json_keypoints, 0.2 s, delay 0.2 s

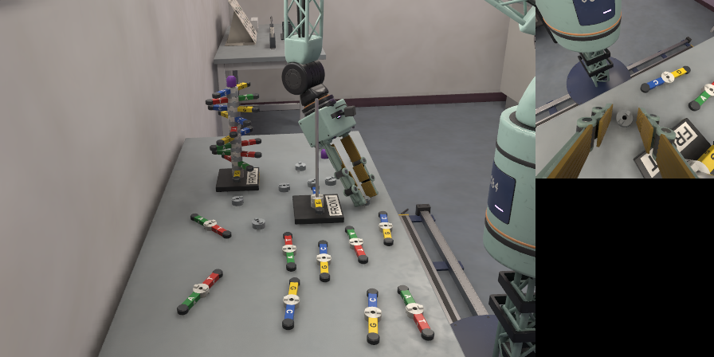R 441 -104 30, -42 35 -84, 64 77 0, 50. Camera 679 1141 645, 1 -91 -41, -100 1 -4
{"arm": {"points": [491.7, -146.0, 130.2, 418.7, -130.6, 29.9, 463.9, -76.9, 29.8]}}

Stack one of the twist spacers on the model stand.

{"arm": {"points": [491.3, -146.0, 130.8, 428.3, -119.3, 30.2, 454.1, -88.7, 30.1]}}
